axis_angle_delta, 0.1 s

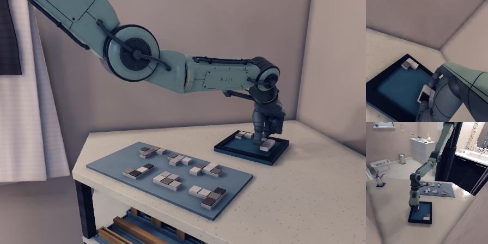R 804 -46 39, 0 -1 -100, 94 33 0, 26, tips 22 25 130, 23 87 131, 8 54 76, -13 52 68. Base. Camera 134 -538 362, 56 77 -31, 81 -59 -1

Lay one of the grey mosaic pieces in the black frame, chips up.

position: 0.0 0.1 -0.3; rotation: -0.53 -0.84 0.13 0.6; gripper: 1.1; thumb: 0.1 1.3 -0.3; index: 0.2 -1.2 -0.4; middle: 0.0 -0.1 0.0; ring: 0.0 -0.1 0.0
base: 0.0 0.0 0.0
